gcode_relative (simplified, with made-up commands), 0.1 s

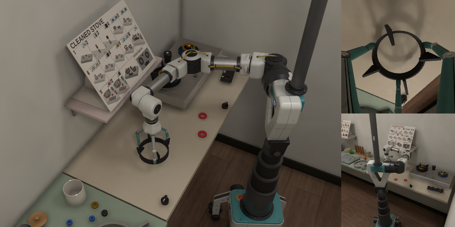R 587 42 65, 0 0 -100, -93 36 0, 139, tips 0 -74 199, 67 39 200, -65 38 200. Base. Camera 458 1172 1434, 3 -71 -70, -100 -4 0

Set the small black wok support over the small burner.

G91 G1 X0.0 Y0.0 Z0.0 A0.0 B0.0 C0.0 S123.7
